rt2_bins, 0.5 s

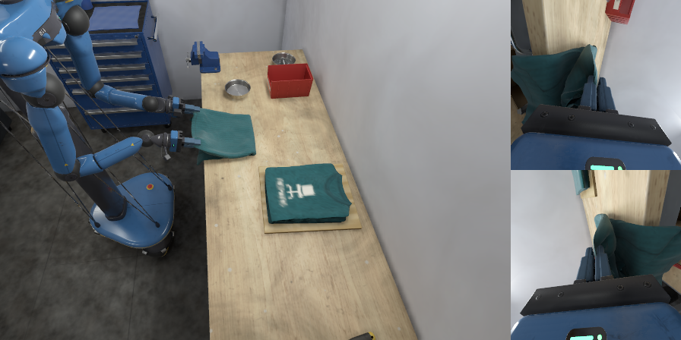R 501 -126 982, 96 -2 -27, -27 1 -96, 7. L 506 97 981, 96 -3 -27, 27 0 96, 7. Base. Camera 603 -1023 1991, 11 57 -81, 99 -15 3

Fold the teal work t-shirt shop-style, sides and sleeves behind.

0 131 128 136 128 136 128 241 131 128 136 128 135 128 240 128 128 128
